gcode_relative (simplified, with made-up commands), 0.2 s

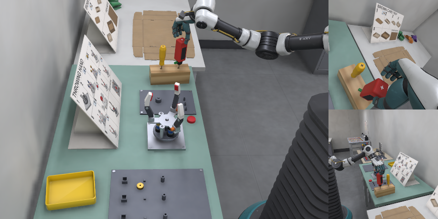R 477 -648 237, 2 -1 -100, 40 -92 1, 56, tips 15 12 124, 21 82 125, 4 83 125, -13 83 122, -28 85 109. Base. Camera 916 667 1013, -21 -72 -66, -97 23 6

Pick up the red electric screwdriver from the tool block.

G91 G1 X-0.4 Y-0.4 Z-36.6
